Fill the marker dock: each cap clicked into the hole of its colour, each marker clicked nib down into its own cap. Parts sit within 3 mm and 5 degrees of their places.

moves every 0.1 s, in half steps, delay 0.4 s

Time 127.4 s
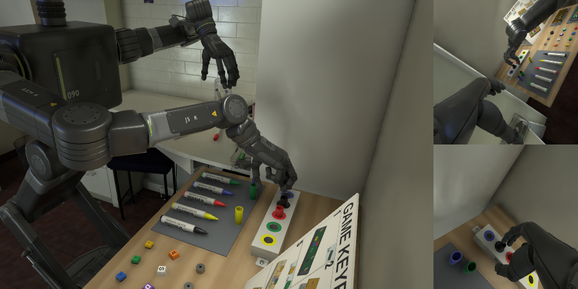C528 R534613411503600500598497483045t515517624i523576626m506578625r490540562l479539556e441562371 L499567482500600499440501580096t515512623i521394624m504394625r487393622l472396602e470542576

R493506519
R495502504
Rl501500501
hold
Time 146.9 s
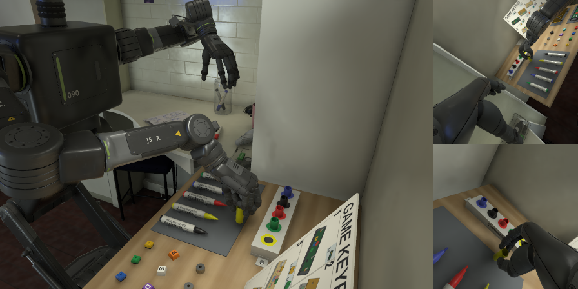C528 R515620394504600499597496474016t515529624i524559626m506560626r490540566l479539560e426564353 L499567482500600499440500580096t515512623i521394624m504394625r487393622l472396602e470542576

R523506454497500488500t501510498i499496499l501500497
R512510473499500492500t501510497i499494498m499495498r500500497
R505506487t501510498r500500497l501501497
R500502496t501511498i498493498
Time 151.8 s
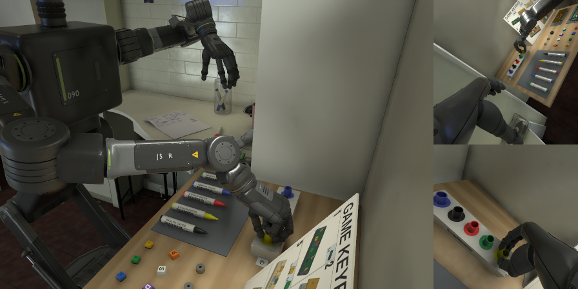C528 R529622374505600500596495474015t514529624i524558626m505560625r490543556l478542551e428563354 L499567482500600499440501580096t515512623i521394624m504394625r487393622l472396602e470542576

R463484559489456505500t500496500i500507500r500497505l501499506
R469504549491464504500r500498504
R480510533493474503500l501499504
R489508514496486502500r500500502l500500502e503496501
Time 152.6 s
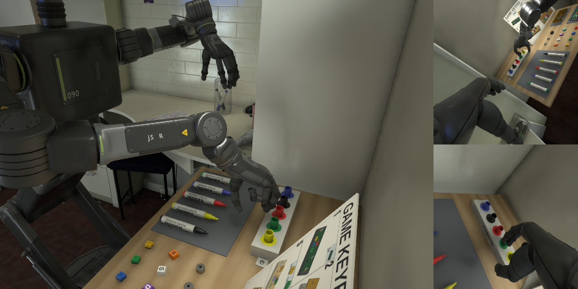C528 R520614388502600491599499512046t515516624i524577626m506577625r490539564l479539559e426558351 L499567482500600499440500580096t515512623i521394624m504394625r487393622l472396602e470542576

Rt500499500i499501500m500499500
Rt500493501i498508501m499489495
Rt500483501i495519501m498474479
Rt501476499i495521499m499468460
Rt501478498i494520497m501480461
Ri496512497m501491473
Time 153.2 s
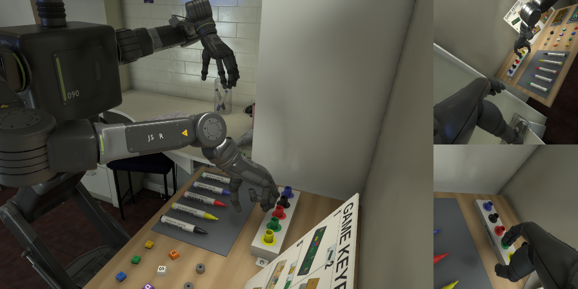C528 R520614388502600491599499513046t515516624i524577626m506577625r490540565l479539560e426557351 L499567482500600499440500580096t515512623i521394624m504394625r487393622l472396602e470542576

Ri497506498m501499488
Rm500499494
Rm500500496
R497498499500498500500t500509501i500495501
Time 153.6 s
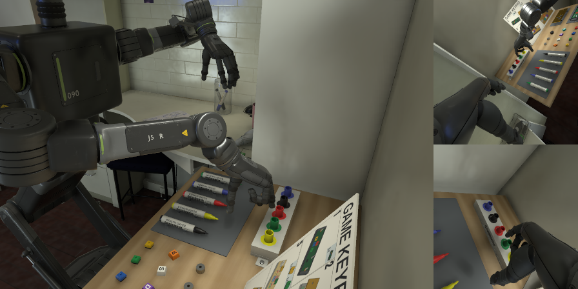C528 R520614388502600491599499513063t515494624i518600626m505545589r490540566l479539560e426557351 L499567482500600499440500580096t515512623i521394624m504394625r487393622l472396602e470542576

R496496502498494501500t500515502i500490502
R495494504497486499500t500515501i500485502
R493494508495480498500t500512500i500486501
R487494515492472497500t500510500i500488500
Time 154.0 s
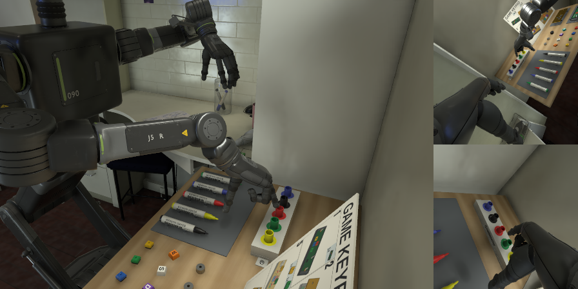C528 R520614388502600491599499513071t515488623i515605624m506544576r490540566l479539560e426557351 L499567482500600499440500580096t515512623i521394624m504394625r487393622l472396602e470542576

R481494522489464496500t500512500i500490500
R475494533489458494500t500513500i500490500
R470496540490456492500t500510500i500489500
R466500551489456490500t500501499i500497499
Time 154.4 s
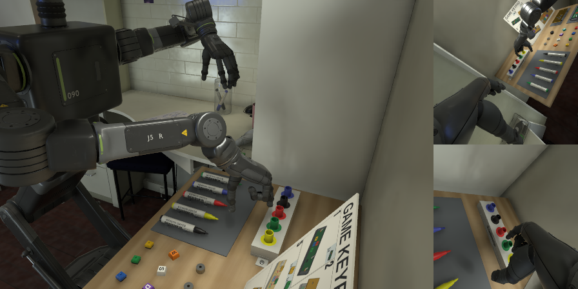C528 R520614389504599490598499521048t516504625i515591626m506543574r490540566l479539560e426557350 L499567482500600499440500580096t515512623i521394624m504394625r487393622l472396602e470542576

R461504555489458490500t500508498i500490498m500500498r500500499l500500498e492496493
R457508561490460487500t500501500i500497500m501500500r500500501l501500500
R456508562491462484500t500503500i500495500r499500500
R453514565490466483500t500511498i501488498m500500498r500501498l500501498
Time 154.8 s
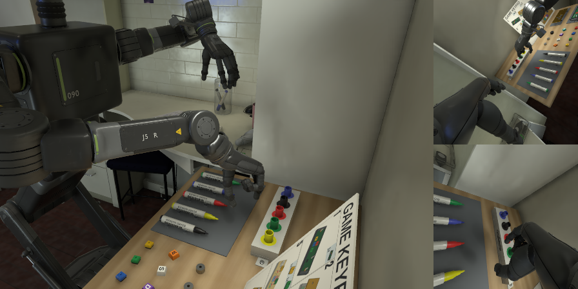C528 R516613395511598484588498547028t515518625i515578626m506543574r490540566l479539560e424557349 L499567482500600499440500580096t515512623i521394624m504394625r487393622l472396602e470542576

R454514563490470483500t500502500i500498500m499500500r499500500l499500500
R454518563489474481500t500498501i500504501r500500501l500500501
R457520561488476479500m500500502l500500501
R458524558487478477500l501500501
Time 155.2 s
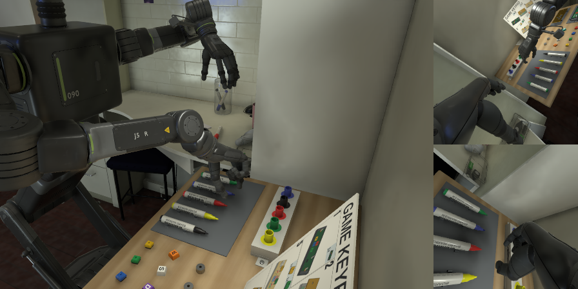C528 R510614405523596481574495567021t515522624i515572625m506543573r490540566l479539559e422557347 L499567482500600499440500580096t515512623i521394624m504394625r487393622l472396602e470542576

R461524555485480476500i499501500
R466522546485484476500
R473520537486488478500
R480516524488492483500
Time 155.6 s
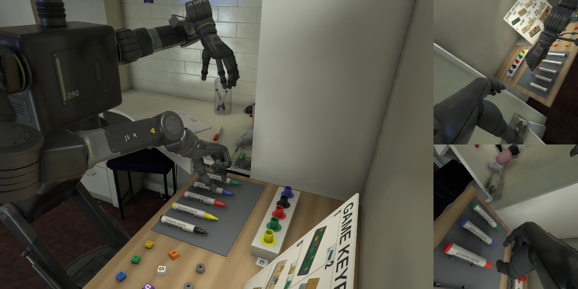C528 R500618420541589480556493582020t515523624i516571626m506543574r490540566l478539560e421563348 L499567482500600499440501580096t515512623i521394624m504394625r487393622l472396602e470542576

R487512515491494489500e502518510
R494506507494498492500e503508507
Re502504504
hold
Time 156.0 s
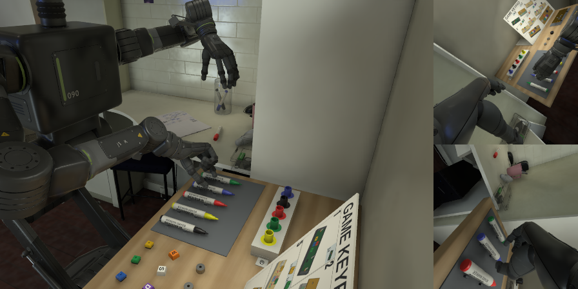C528 R495622429557579477545494589022t515521625i515572626m506543574r490540566l479539560e420573350 L499567482500600499440501580096t515512623i521394624m504394625r487393622l472396602e470542576

hold
hold
hold
hold
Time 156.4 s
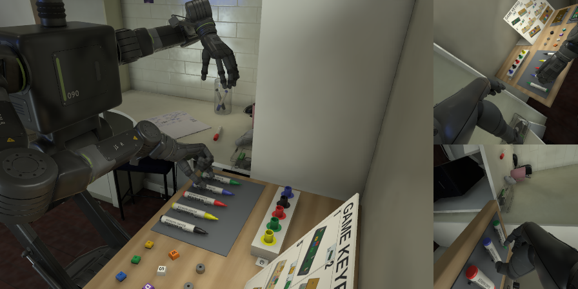C528 R493624431562574475543495590022t515521625i515572626m506543574r490540566l479539560e420576352 L499567482500600499440501580096t515512623i521394624m504394625r487393622l472396602e470542576

R499500498
R501502497
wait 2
R497498499
hold
R497504499t500507500i500494500
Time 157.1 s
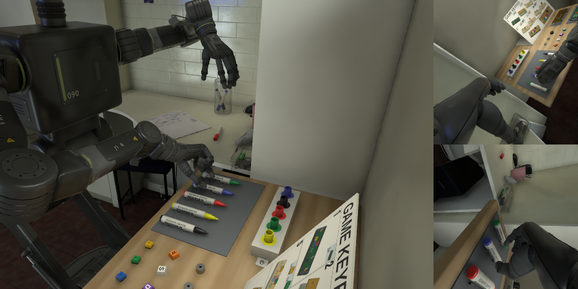C528 R493624431562574475543495590022t515521625i515572626m506543574r490540566l479539560e420576352 L499567482500600499440501580096t515512623i521394624m504394625r487393622l472396602e470542576

R497516499498498501500
R497526499i500494500
R497528499t499506500i500494500
R497524499i500494500
Rt500505500i501494500
Rt501506500i501493500
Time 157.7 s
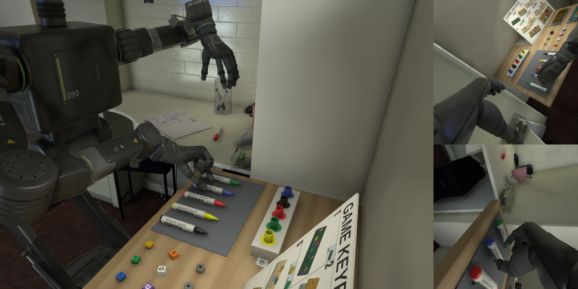C528 R493626431562574475542496591014t515527625i515568626m506543574r490540566l479539560e419577352 L499567482500600499440501580096t515512623i521394624m504394625r487393622l472396602e470542576

R499502498t502506500i501493500
Rt502505499i500495499
Rt502511496i501490496m500500498r500500498l500500498
Rt503517493i503484493m500500497r500500497l500500497
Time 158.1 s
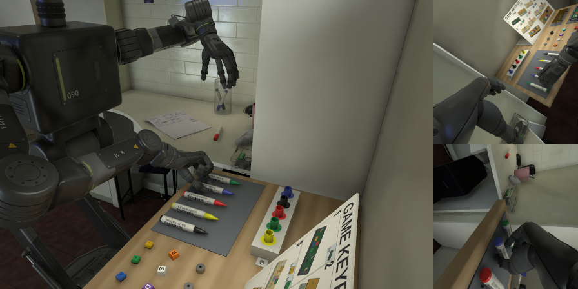C528 R493630431562574474542496591006t513531625i516562626m506543574r490540566l479539560e419579353 L498567482500600499440501580096t515512623i521394624m504394625r487393622l472396602e470542576

Rt503519493i503482493l501500497
R499498498503502501500i503481493m500500497r500500497l501500497
R499492498505504502500m500500497r500500497
R505484496515510504500t503515495i503484494m500500497l500500498
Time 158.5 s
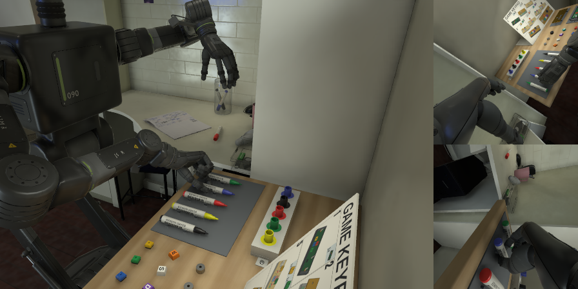C528 R493630431562574475542496591004t513533625i515560626m506543573r490540565l479539559e419579353 L499567482500600499440501580096t515512623i521394624m504394625r487393622l472396602e470542576

R510476493525516506500t503510498i502490497m500500497r500500497l500500498
R519468489535522509500t502509498i501491497m500500497l500501498
R530460484544528511500m500500497r500501497l500501498
R545454478555536515500m500500497l500501498
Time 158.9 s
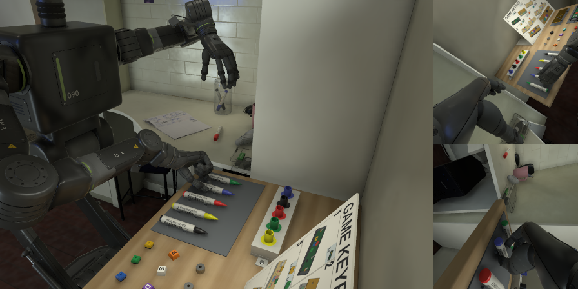C528 R493629431561575475543494590003t513533624i516559626m506544570r490540561l479539556e418580353 L499567482500600499440501580096t515512623i521394624m504394625r487393622l472396602e470542576

R556450473562540516500m500500497
R569444469565542517500
R577442465567542516500m500501499r500501499l500501499e507508510
R584438462567544516500e516504517
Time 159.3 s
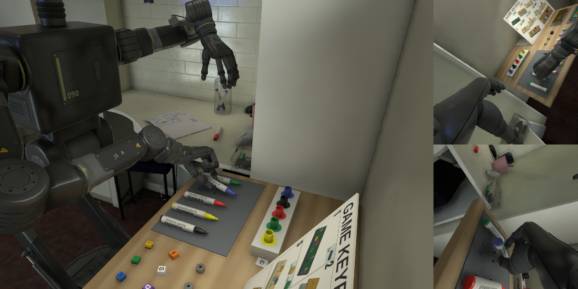C528 R497624430554583484556479580004t514532625i516560626m507544567r490540559l479540553e416581352 L499567482500600499440501580096t515512623i521394624m504394625r487393622l472396602e470542576

R587440459567544516500t501511497e521506523
R589442460567544516500t501510497m500500499r499501499e527510530
R586448461566542514500t502512497i502489497
R580454464564544515500t502513496i502488496r500501499
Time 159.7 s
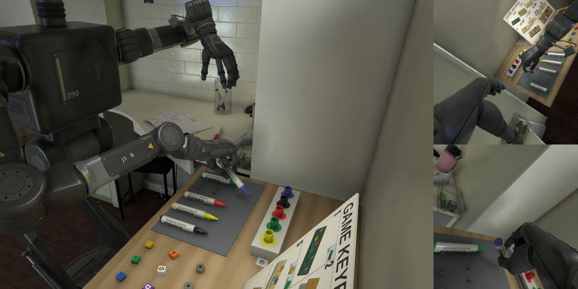C528 R511613425541590513580457541005t514532625i516560626m507544564r490541557l478541552e415583353 L499567482500600499440501580096t515512623i521394624m504394625r487393622l472396602e470542576

R572462465565544517500t502515495i502486495
R561472470565542517500t502516495i502484494
R550480475562540516500t502518494i503482493
R536492482554536513500t503518494
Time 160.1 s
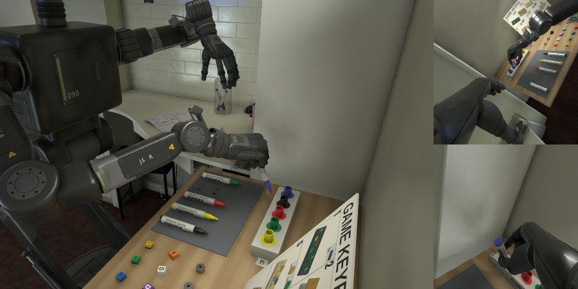C528 R529601418539582542591459495004t514533625i516560626m507545563r490542556l478541551e420584358 L499567482500600499440500580096t515512623i521394624m504394625r487393622l472396602e470542576

R525498487546532510500
R514504492535524509500t503517495i503484494
R506502495522516505500t502511497i502489496r499501499
R501502497512510503500t502509498i502491498r499501500
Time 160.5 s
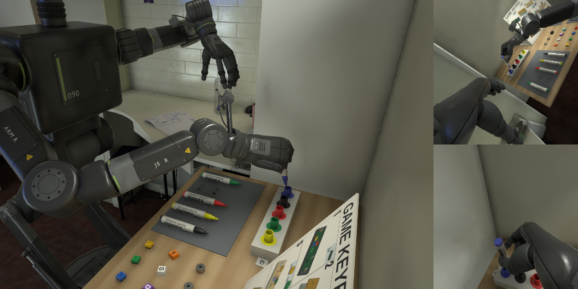C528 R542596413545564562588481456004t513533624i516559626m507545563r490542556l478541551e425589367 L499567482500600499440500580096t515512623i521394624m504394625r487393622l472396602e470542576

R499502498
R497500499i501491497
hold
hold
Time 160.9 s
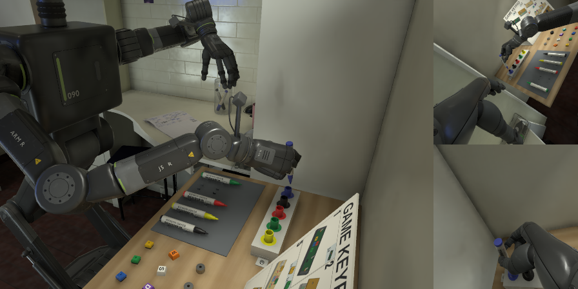C528 R545596412552552568580497441004t513533624i516560626m507545563r490543556l478541551e426593373 L499567482500600499440501580096t515512623i521394624m504394625r487393622l472396602e470542576

hold
hold
hold
hold
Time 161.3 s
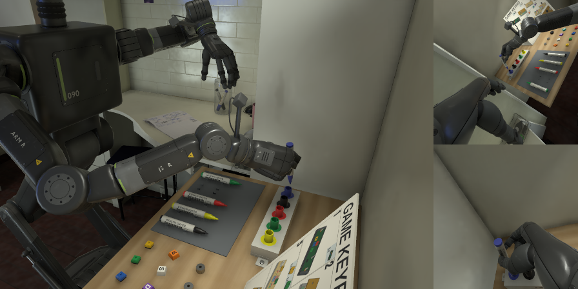C528 R545597412552552568580499440004t513533625i516560626m507545563r490543556l478541551e426594374 L499567482500600499440500580096t515512623i521394624m504394625r487393622l472396602e470542576

R499508503502500504500
R502518504503498507500e506492499
R502526504
R499526498
R497526499
R497518499
